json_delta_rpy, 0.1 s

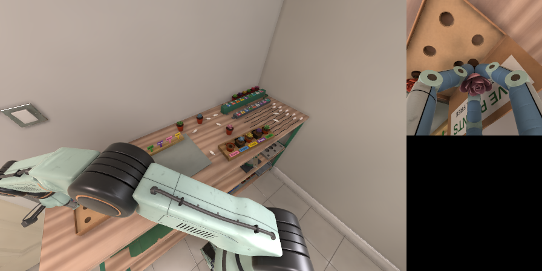R 481 483 958, 17 1 -99, 97 17 17, 4, tips 0 -9 146, 8 5 146, -10 6 145. Base. Head -33 46. Camera 39 166 1534, 58 -38 -72, -55 -84 0

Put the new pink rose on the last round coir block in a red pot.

{"arm": {"position": {"x": -5.6, "y": -19.7, "z": 8.0}, "rotation": {"roll": -0.1, "pitch": 0.4, "yaw": 0.7}, "grip": 0.00, "middle": {"middle_x": -1.1, "middle_y": 1.0, "middle_z": 1.0}}}
